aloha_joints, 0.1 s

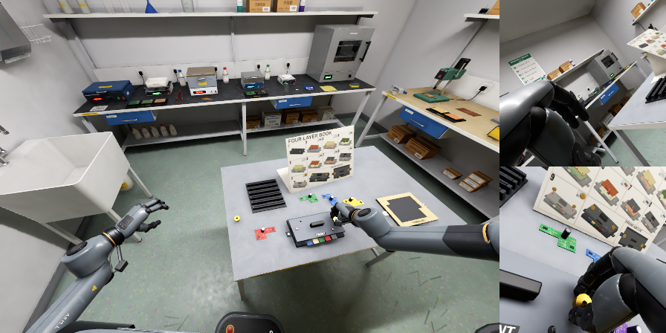R joints 59 78 -117 95 -16 -21 131, 514 -363 54, 0 1 -100, 100 -7 0, 16, tips 18 31 123, 25 62 124, 6 65 125, -13 42 57. L joints -35 42 2 102 -33 28 66, 438 361 171, 58 -27 -77, -69 32 -64, 46, tips 17 -15 123, 26 -78 125, 6 -78 125, -13 -40 67. Torso joints 842. Base. Head 3 45. Camera 132 5 750, 71 3 -70, 5 -100 0
[-0.603, 0.727, 0.027, 1.784, -0.578, 0.495, 1.144, 0.48, 0.017, -0.015, 0.123, 0.026, -0.078, 0.125, 0.006, -0.078, 0.125, -0.013, -0.040, 0.067, 1.029, 1.354, -2.047, 1.656, -0.283, -0.374, 2.292, 0.17, 0.018, 0.031, 0.123, 0.025, 0.062, 0.124, 0.006, 0.065, 0.125, -0.013, 0.042, 0.057, 0.842, 0.000, 0.000, 0.000, 0.047, 0.779]

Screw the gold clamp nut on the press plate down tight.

[-0.603, 0.728, 0.026, 1.785, -0.579, 0.494, 1.145, 0.48, 0.017, -0.015, 0.123, 0.026, -0.078, 0.125, 0.006, -0.078, 0.125, -0.013, -0.041, 0.066, 1.107, 1.271, -2.106, 1.774, 0.158, -0.759, 2.339, 0.01, 0.019, 0.055, 0.114, 0.024, 0.052, 0.120, 0.006, 0.049, 0.118, -0.013, 0.043, 0.056, 0.842, 0.000, 0.000, 0.000, 0.045, 0.779]
